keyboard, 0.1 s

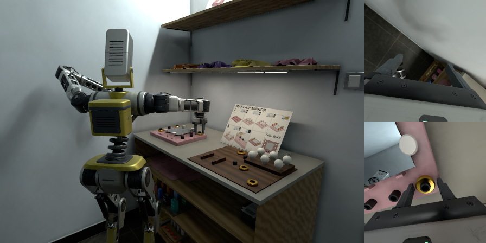R 128 449 1562, 0 100 -1, 86 1 51, 58. L -566 325 1504, -30 94 16, 47 0 88, 110. Base. Camera 493, 0 22 97, 100 1 0

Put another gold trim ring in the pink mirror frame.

R> d1 r6
